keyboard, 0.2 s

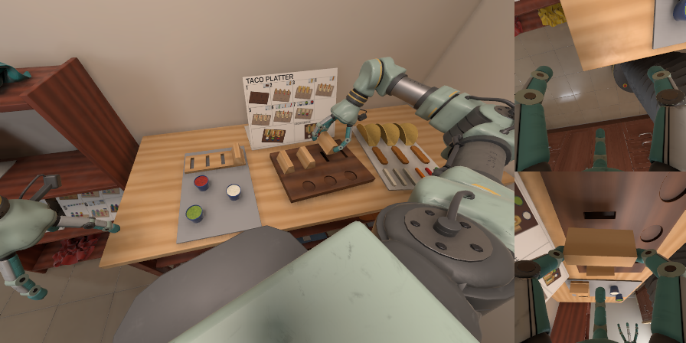R 255 423 508, -37 92 -10, -22 -19 -96, 92, tips 0 -59 147, 47 31 147, -40 23 146. L -400 385 109, 0 100 0, 88 0 48, 142, tips 0 82 147, 71 -41 147, -71 -41 147. Base. Head -29 50. Camera 554, 0 77 64, 100 0 0

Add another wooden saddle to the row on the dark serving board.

R> d5 f18 s1 x15
